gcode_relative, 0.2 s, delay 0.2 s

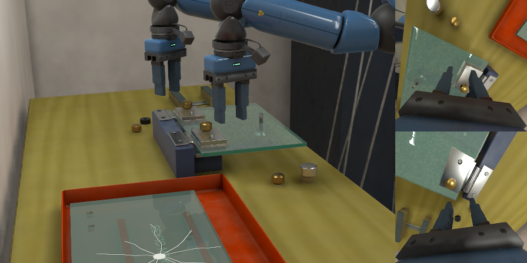R 502 -150 119, 0 0 -100, 81 59 0, 40. L 423 128 119, 0 -1 -100, 97 25 0, 40. Base. Camera 747 1277 454, -21 -93 -30, -97 23 -3

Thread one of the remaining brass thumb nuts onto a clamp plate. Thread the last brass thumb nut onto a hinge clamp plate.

T1 G91 G1 X13.7 Y-10.3 Z-0.8 A0.0 B0.1 C5.4 S39.6
T2 G91 G1 X-11.1 Y16.7 Z0.1 A-0.1 B-0.1 C8.2 S39.6
